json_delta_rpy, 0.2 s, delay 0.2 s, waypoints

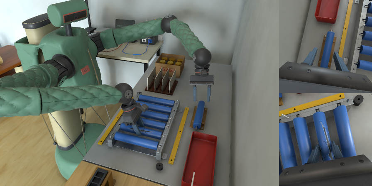R 625 -368 49, 37 0 -93, -2 -100 0, 37. L 871 -136 120, 15 -41 -90, -98 2 -17, 54. Base. Camera 880 -1078 760, -28 78 -55, 95 32 -3

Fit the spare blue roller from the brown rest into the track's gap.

{"right": {"position": {"x": 0.1, "y": 0.4, "z": -0.4}, "rotation": {"roll": -0.1, "pitch": 0.0, "yaw": 0.0}, "grip": 0.00}, "left": {"position": {"x": 0.0, "y": -0.2, "z": 0.1}, "rotation": {"roll": 0.0, "pitch": -0.1, "yaw": 0.1}}, "base": {"forward": 0.5, "left": -0.3, "turn_left": 0.0}}
